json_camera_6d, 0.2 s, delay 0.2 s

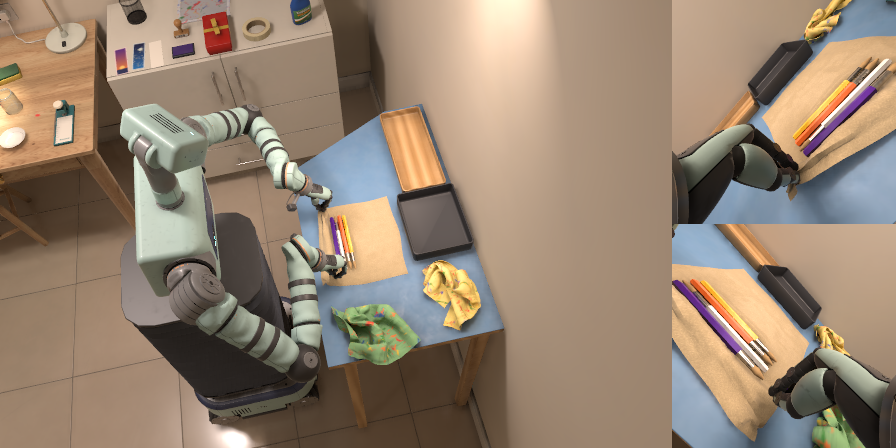R -4 142 1767, 1 53 85, 98 -16 9, 0, tips 11 38 102, 20 40 105, 2 41 105. L -42 -49 1885, 1 53 85, -98 17 -9, 0, tips 13 -32 105, 18 -41 105, 3 -37 104. Base. Camera 1616, -9 -52 -85
{"right": {"position": [-0.004, 0.142, 1.767], "rotation": [-0.187, -0.831, 0.525, 0.982, -0.163, 0.091], "gripper": 0.000, "thumb": [0.011, 0.038, 0.102], "index": [0.020, 0.040, 0.105], "middle": [0.002, 0.041, 0.105]}, "left": {"position": [-0.042, -0.049, 1.885], "rotation": [0.190, 0.830, -0.524, -0.982, 0.168, -0.091], "gripper": 0.000, "thumb": [0.013, -0.032, 0.105], "index": [0.018, -0.041, 0.105], "middle": [0.003, -0.037, 0.104]}, "base": [0.000, 0.000, 0.000]}

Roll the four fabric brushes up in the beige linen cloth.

{"right": {"position": [-0.009, 0.144, 1.770], "rotation": [-0.187, -0.833, 0.521, 0.982, -0.180, 0.066], "gripper": 0.035, "thumb": [0.010, 0.013, 0.103], "index": [0.021, 0.065, 0.107], "middle": [0.001, 0.062, 0.106]}, "left": {"position": [-0.042, -0.049, 1.885], "rotation": [0.190, 0.830, -0.524, -0.982, 0.167, -0.091], "gripper": 0.000, "thumb": [0.016, -0.063, 0.090], "index": [0.015, -0.022, 0.096], "middle": [0.004, -0.030, 0.100]}, "base": [0.000, 0.000, 0.000]}
